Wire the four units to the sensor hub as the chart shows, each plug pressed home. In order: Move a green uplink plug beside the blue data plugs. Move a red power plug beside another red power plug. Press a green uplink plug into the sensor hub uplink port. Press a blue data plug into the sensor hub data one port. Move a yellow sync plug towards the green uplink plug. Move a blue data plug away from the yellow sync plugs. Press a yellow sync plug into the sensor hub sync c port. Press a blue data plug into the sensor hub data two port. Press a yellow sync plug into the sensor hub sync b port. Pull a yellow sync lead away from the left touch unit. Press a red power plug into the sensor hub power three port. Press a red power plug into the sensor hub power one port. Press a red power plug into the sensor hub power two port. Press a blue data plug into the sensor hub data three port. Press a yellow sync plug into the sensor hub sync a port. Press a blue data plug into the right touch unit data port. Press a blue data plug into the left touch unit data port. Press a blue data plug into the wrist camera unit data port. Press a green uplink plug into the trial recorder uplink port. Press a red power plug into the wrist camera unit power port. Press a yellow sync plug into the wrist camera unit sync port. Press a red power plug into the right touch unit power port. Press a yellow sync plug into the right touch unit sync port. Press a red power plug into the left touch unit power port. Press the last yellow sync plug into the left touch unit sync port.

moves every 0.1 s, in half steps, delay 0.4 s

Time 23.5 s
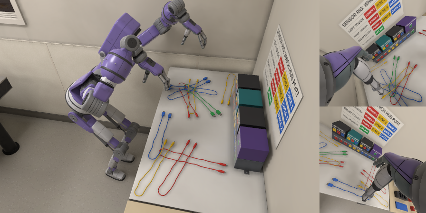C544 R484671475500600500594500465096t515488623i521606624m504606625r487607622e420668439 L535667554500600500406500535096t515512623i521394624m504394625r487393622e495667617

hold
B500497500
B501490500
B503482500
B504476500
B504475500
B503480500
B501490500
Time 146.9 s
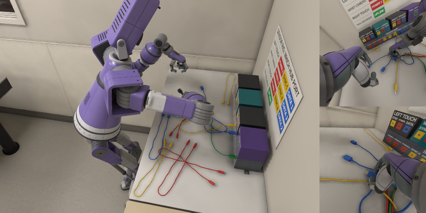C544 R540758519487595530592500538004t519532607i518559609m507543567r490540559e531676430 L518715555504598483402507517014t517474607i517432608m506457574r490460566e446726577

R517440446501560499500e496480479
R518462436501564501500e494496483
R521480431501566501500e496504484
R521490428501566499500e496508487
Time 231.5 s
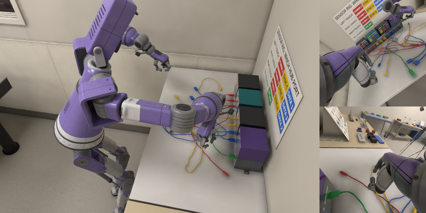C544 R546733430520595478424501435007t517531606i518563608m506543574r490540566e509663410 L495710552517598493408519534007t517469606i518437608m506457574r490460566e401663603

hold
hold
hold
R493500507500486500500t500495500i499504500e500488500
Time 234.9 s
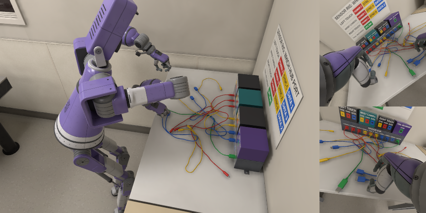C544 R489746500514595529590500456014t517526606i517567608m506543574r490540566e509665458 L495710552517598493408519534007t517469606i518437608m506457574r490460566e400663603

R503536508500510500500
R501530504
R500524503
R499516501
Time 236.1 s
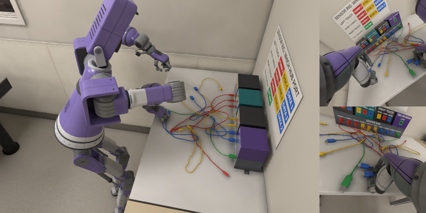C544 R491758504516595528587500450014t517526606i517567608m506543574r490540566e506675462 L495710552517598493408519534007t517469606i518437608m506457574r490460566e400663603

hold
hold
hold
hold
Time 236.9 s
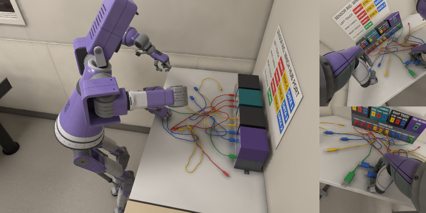C544 R492759506510595531595500469014t517526606i517568607m506543574r490540566e508676456 L495710552517598493408519534007t517469606i518437608m506457574r490460566e400663603

Ri501495500
Ri501495500
Rt500501500i500495500
Rt500502500i500497500
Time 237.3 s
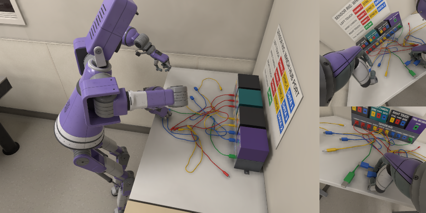C544 R492759506510595531595500468009t517530606i517565608m506543574r490540566e508676456 L495710552517598493408519534007t517469606i518437608m506457574r490460566e400663603

Rt501507496i501491495m500500499r500500499
Rt503517491i504483489m500500497r500500497
Rt503524486i505477484
Rm500500497r500500497
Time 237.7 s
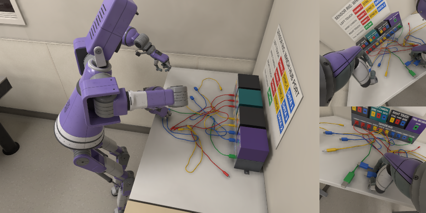C544 R492758506510595531595500468006t517531607i518561608m506543574r490540566e508676456 L495710552517598493408519534007t517469606i518437608m506457574r490460566e400663603

Rm500500497r500500497
Rt502524485i505477484m500500497
Rm500500497r500500497
R499496501
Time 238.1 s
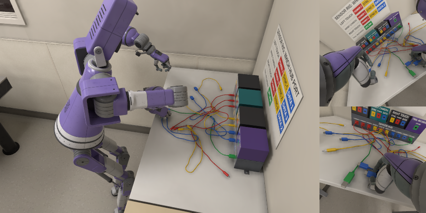C544 R492758506510595531595500468004t518533607i518560608m506543571r490540563e508676456 L495710552517598493408519534007t517469606i518437608m506457574r490460566e400663603

R500486500i505476483m500500497r500501497
R503466500500502500500
R506440497500506500500
R516424484501516499500m500501498r500501498
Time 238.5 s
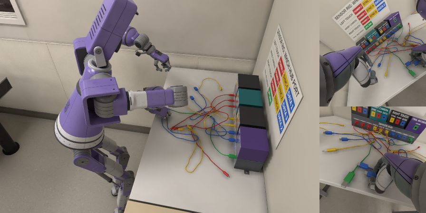C544 R492758506510595531595500468004t518533607i518560609m507543568r490540560e508676456 L495710552517598493408519534007t517469606i518437608m506457574r490460566e400663603

R535416465501532499500
R558428445501544499500
R576452429501550499500m500501498r500501499
R586474419501552499500
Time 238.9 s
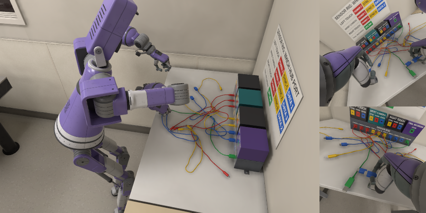C544 R492749506511594531594501466004t518533607i518560609m507543565r490541558e509672455 L495710552517598493408519534007t517469606i518437608m506457574r490460566e400663603

R588488418501550499500
R589494416501550499500
R589498416500550497500
R588498418500548497500
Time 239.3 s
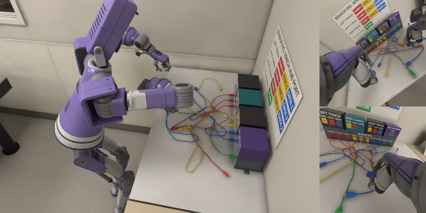C544 R505737493521594527579500438004t518533607i518560609m507545563r490542556e512663443 L495710552517598493408519534007t517469606i518437608m506457574r490460566e400663603

R588500418500548497500
R589502416500550497500
R590506418500550497500
R593510418500550497500e494502475
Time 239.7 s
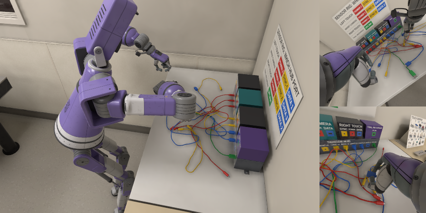C544 R526735473531593518548501412005t518533607i518560609m507545562r490543556e512661422 L495710552517598493408519534007t517469606i518437608m506457574r490460566e400663603

R592518422500548497500
R590528429500544497500
R586540439500538497500
R578548450499532499500
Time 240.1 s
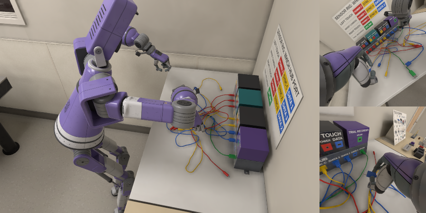C544 R543736458536593507518500402005t518533607i518560609m507545562r490543556e510662414 L495710552517598493408519534007t517469606i518437608m506457574r490460566e400663603

R559550469499522499500
R540544483500514497500
R524532493500506497500
R513520499
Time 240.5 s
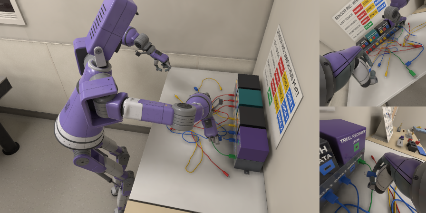C544 R562743443538593496487500401005t518533607i518560609m507545562r490543556e510666415 L495710552517598493408519534007t517469606i518437608m506457574r490460566e400663603

hold
hold
hold
hold
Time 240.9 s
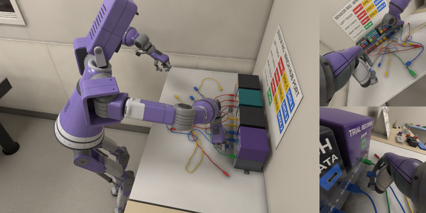C544 R570751439538592492478500402005t518533607i518560609m507545562r490543556e511673422 L495710552517598493408519534007t517469606i518437608m506457574r490460566e400663603

R507500499497506503500
R513500499496510507500
R516502499496510510500
R513502499497510508500
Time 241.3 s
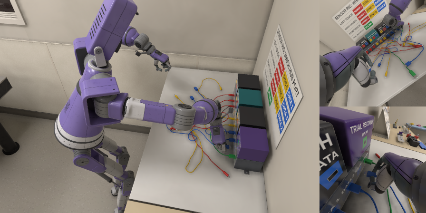C544 R570751439538592492479500402005t518533607i518560609m507545562r490543556e511673422 L495710552517598493408519534007t517469606i518437608m506457574r490460566e400663603

R510500499
R507498499500502503500
R508500497
R508500497500502500500
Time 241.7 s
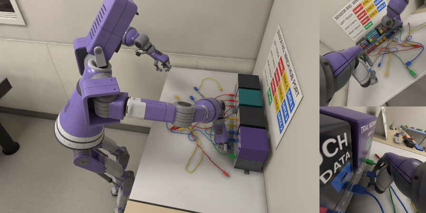C544 R572752438532594487472496404005t518533607i518560609m507545562r490543556e511676429 L495710552517598493408519534007t517469606i518437608m506457574r490460566e400663603

R511500497499504499500
R510500499500506500500
R507498499500506500500
hold
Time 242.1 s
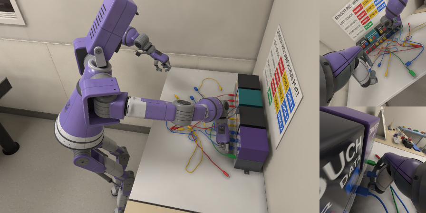C544 R574752438530594486470496405005t518533607i518560609m507545562r490543556e511677431 L495710552517598493408519534007t517469606i518437608m506457574r490460566e400663603

R504500499
hold
hold
hold
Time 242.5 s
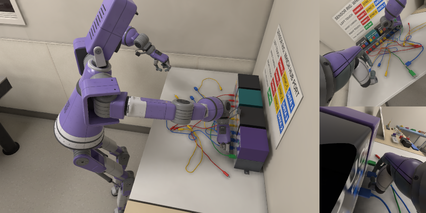C544 R575751437530594485467496406004t517533607i518560609m507545562r490543556e511678433 L495710552517598493408519534007t517469606i518437608m506457574r490460566e400663603

hold
R510500499500506500500
R514498497500510500500
R516498493
R517500491499504499500
R517500491t507523484i506475481
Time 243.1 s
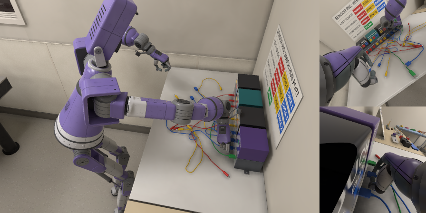C544 R575752437530594485467496406005t517533607i518560609m507545562r490543556e511678435 L495710552517598493408519534007t517469606i518437608m506457574r490460566e400663603

R518500493
R516500493
hold
hold
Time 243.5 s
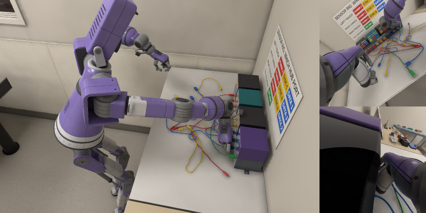C544 R576751437529594484463496407004t513534606i518561609m507545562r490543556e510680439 L494710552517598493408519534007t517469606i518437608m506457574r490460566e400663603

hold
hold
hold
R501500496t508517490i504481488
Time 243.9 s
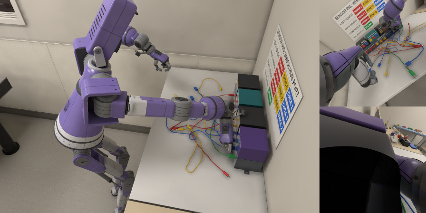C544 R578751437529594484463496407004t512534606i518560609m507545562r490543556e510681440 L495710552517598493408519534007t517469606i518437608m506457574r490460566e400663603

R497500497t502505498i501494497
R496500499500502500500t500499500i500501500
R497498497t499498500i499502500
R496492499t499498500i499503500
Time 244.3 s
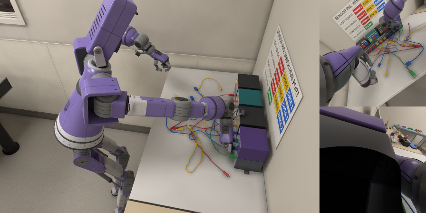C544 R578751437529594484463496407004t512534606i518560609m507545562r490543556e510681440 L495710552517598493408519534007t517469606i518437608m506457574r490460566e400663603

R493484501499500499500t500497500i500503500
R482468504499500496500t500495501i499505499m500499502r500499502
R470454504500500494500t503496500i500504499m500499507r500499505
R458440509503500494500t504499500i500502499m500498507r500497506
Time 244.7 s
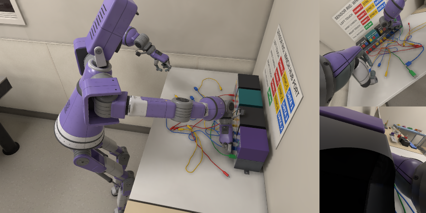C544 R577751437529594484462496407006t512532607i518562610m507545562r490543556e511679438 L495710552517598493408519534007t517469606i518437608m506457574r490460566e400663603

R446436511503500494500i500500499m500499507r500498506
R446442511503500497500t502501499m500500505r500499505
R456456510503500497500m500500504r500500504
R475476506t501500500
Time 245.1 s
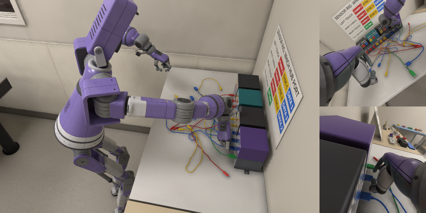C544 R573744438533593484462497407013t514527607i517566609m507544566r490542559e512671427 L495710552517598493408519534007t517469606i518437608m506457574r490460566e400663603

Rm500500502
hold
hold
hold
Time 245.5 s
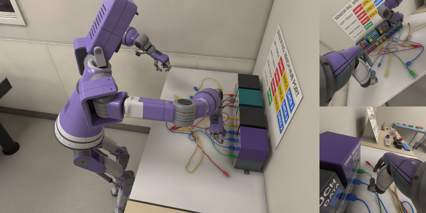C544 R563733440536592486463500407011t516528606i517566608m507543573r490540565e511664418 L495710552517598493408519534007t517469606i518437608m506457574r490460566e400663603

hold
B501501504
B503505513
B506510528
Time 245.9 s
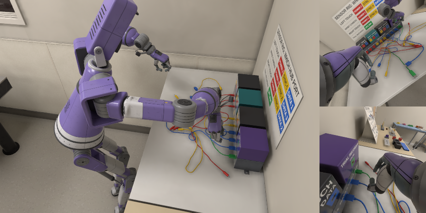C544 R563732440536592486463500407011t517528607i517566608m507543574r490540566e511664418 L495710552517598493408519534007t517469606i518437608m506457574r490460566e400663603

B509515543
B512519555
B514523565
B515526573
B515527575
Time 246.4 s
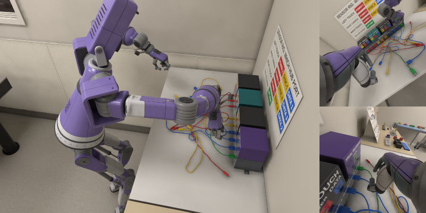C544 R565733451536592488468500405011t517528607i517566608m507543574r490540566e516664430 L491710559518598494406519529007t517469606i518437608m506457574r490460566e392663606

B515528576
B515526573
B513524567
R500500497 B512521559
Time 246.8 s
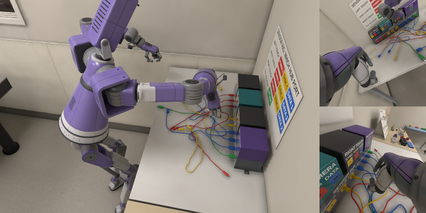C544 R569733493538592495486500401011t517528607i517566608m507543574r490540566e525664464 L476710585519598497402519511007t517469606i518437608m506457574r490460566e368663612

B510516546
B507511533
B504506518
hold
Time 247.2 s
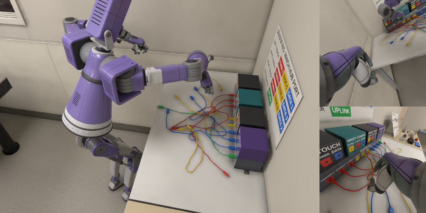C544 R564733538538592502507500400011t517528607i517566608m507543574r490540566e527664499 L454711610519598501402519490007t517469606i518437608m506457574r490460566e344663614

hold
hold
hold
hold
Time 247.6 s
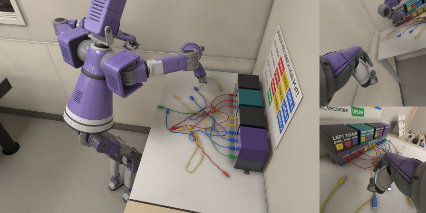C544 R559733556538592505515500401011t517528607i517566608m507543574r490540566e526664510 L443711618519598502403519483007t517469606i518437608m506457574r490460566e336663613

R497500489500488500500i500499500
R491502472500472500500
R482504442499456501500
R473504417500444503500
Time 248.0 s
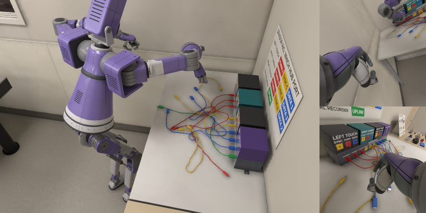C544 R559733555538592506515500401011t517528607i517566608m507543574r490540566e526664510 L444710617519598503403519483007t517469606i518437608m506457574r490460566e337663613

R466506395499438504500
R459506386497436503500
R456508380497434503500
R455508381499434504500
